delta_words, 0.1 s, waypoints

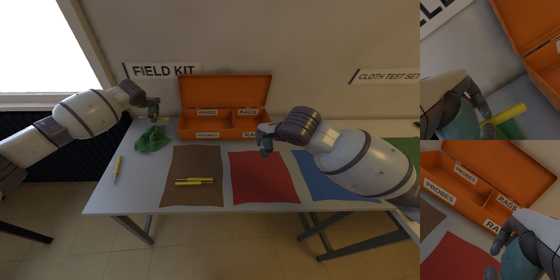R 216 483 428, 0 100 0, -2 0 100, 10, tips 24 36 133, 26 79 135, 9 54 92. L -305 522 691, 0 100 1, 5 1 -100, 1, tips 24 -42 133, 27 -71 135, 9 -55 81. Base. Head 0 45. Camera 1446, 0 71 71, 100 0 0

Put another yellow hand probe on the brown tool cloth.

R left 1 down 1 near 1 tipaway 0t500499500i500500500m500500500 L right 8 down 1 near 40 ccw 1 close 1t500498500i500503499m500501500 B500500499 E501497
